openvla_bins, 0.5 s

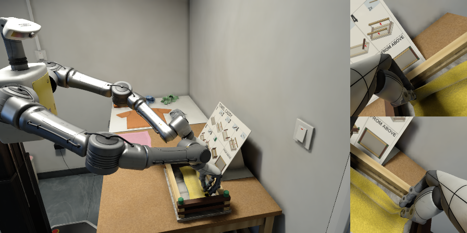R 143 309 1035, -5 93 37, 98 -2 20, 0, tips 16 37 135, 28 51 135, 7 55 137, -11 51 132. L 118 232 1218, -6 93 38, -98 2 -20, 0, tips 17 -39 135, 18 -55 136, 7 -55 136, -11 -52 131. Base. Camera 771, -2 -92 -39

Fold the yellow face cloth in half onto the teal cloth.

125 135 130 128 129 127 0 128 128 128 128 128 128 128 128 128 128 128 128 124 136 131 128 129 126 0 128 128 128 128 128 128 128 128 128 128 128 128 128 128 128
